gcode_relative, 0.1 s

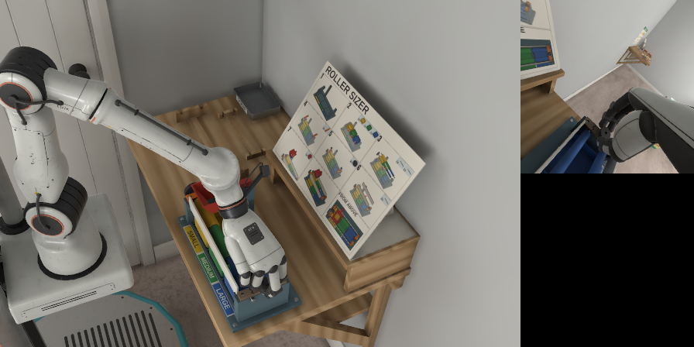R 454 -301 123, 0 1 -100, 25 -97 -1, 19, tips 22 46 176, 34 85 178, 9 88 178, -14 58 82, -30 58 75. Base. Camera 135 -995 1232, 29 65 -71, 92 -39 2

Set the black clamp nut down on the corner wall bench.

G91 G1 X-0.3 Y0.0 Z1.0 A0.0 B0.0 C0.0 S4.4
M100 (ring) -0.5 1.0 -1.0
